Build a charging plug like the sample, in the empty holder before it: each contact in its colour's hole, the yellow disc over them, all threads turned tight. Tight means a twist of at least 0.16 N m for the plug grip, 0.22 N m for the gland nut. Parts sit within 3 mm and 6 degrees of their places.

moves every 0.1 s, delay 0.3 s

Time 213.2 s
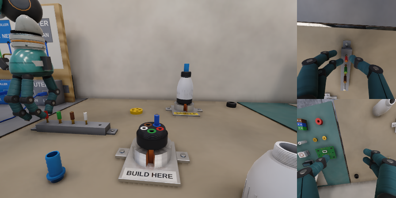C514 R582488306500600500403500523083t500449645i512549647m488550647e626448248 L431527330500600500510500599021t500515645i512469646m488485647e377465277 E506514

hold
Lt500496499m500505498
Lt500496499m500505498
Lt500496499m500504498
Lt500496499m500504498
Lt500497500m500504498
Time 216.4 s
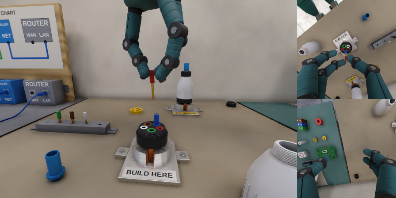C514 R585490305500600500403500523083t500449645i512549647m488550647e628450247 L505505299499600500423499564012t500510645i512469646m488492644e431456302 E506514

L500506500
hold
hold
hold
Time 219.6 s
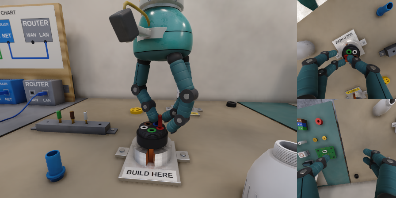C514 R587488301500600500403500523083t500449645i512549647m488550647e631448243 L508519294500600500421500561012t500510645i512469646m488492644e433463299 E506514

hold
Lt500502499
Lt500503500m500498500
Lt500504501m500497500
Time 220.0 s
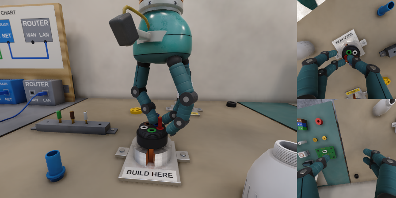C514 R587488301500600500403500523083t500449645i512549647m488550647e631448243 L508520294500600500421500561014t500511645i512469646m488491643e433463299 E506514

Lm500497501
Lt500502501m500499501
Lm500501501
hold
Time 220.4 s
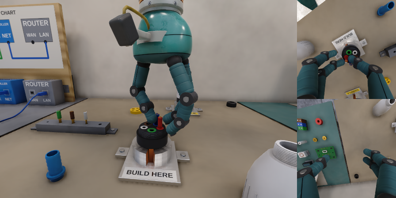C514 R587488301500600500403500523083t500449645i512549647m488550647e631448243 L508520294500600500421500561020t500515645i512469646m488487644e433463299 E506514

Lm500500501
hold
Lm500499501
L500499500m500499501
L500491500
L498482501500501500500m500499501
L489478506500506500500m500499501
L477479512500511500500
L465484518500517500500
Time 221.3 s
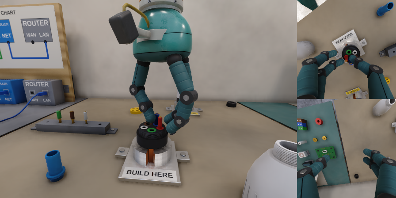C514 R587488301500600500403500523083t500449645i512549647m488550647e631448243 L508517294500600500421500562021t500515645i512469646m488486646e433461298 E506514

L456491523500522500500
L452497524499525500500
L451501525499527500500
L451505525500528500500
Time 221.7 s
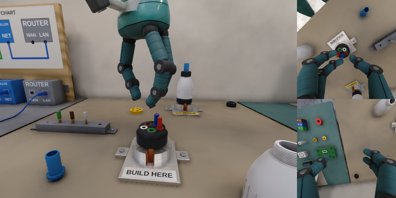C514 R585490305500600500403500523083t500449645i512549647m488550647e628450247 L494511305500600501435500576021t500515645i512469646m488485647e416460300 E506514

L451508525501528500500
L452512525501527500500e467503480
L454515524500526500500
L461520521500522500500
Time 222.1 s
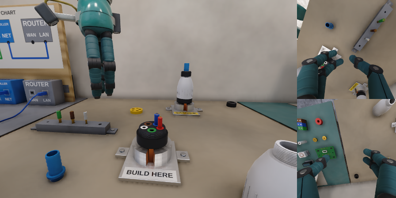C514 R587488301500600500403500523083t500449645i512549647m488550647e631448243 L476510311500600500469500595021t500515645i512469646m488485647e402460287 E506514

L469525517500517500500
L481524510501510500500
L492520504501505500500
L499515500
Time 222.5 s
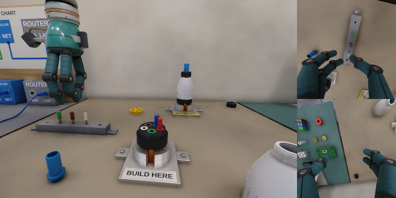C514 R587488301500600500403500523083t500449645i512549647m488550647e631448243 L458518321500600500503500600021t500515645i512469646m488485647e393464281 E506514

L501512499
L501507500
hold
hold
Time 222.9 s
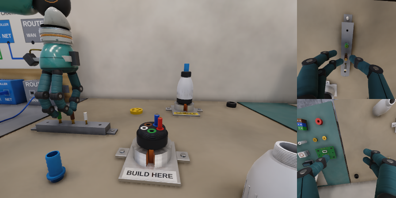C514 R587488301500600500403500523083t500449645i512549647m488550647e631448243 L454526322501600500510500599021t500515645i512469646m488485647e391467280 E506514

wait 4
Lt500496499m500505498
hold
Lt500496499m500505498
Lt500496499m500505498
Lt500496499
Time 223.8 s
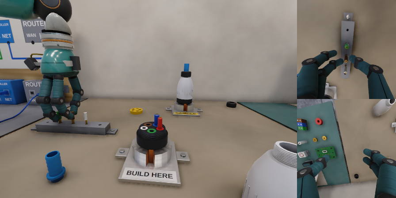C514 R587488301500600500403500523083t500449645i512549647m488550647e631448243 L454527322501600500510500600018t500514645i512469646m488488646e391467280 E506514

Lt500497500m500505498
hold
hold
Lm500504498
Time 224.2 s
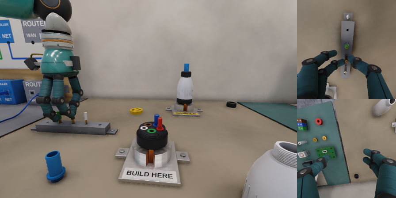C514 R587488301500600500403500523083t500449645i512549647m488550647e631448243 L454527322501600500510499600014t500511644i512469646m488490645e391467280 E506514

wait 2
L500492500
L501484500
L505477498
L510474495
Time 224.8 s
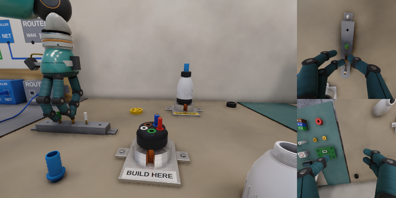C514 R587488301500600500403500523083t500449645i512549647m488550647e631448243 L454527322501600500510500600014t500511645i512469646m488491644e391466280 E506514

L522471490499501500500
L534472485499502500500
L541475481500502501500e524488516
L544479479500502501500e528488517
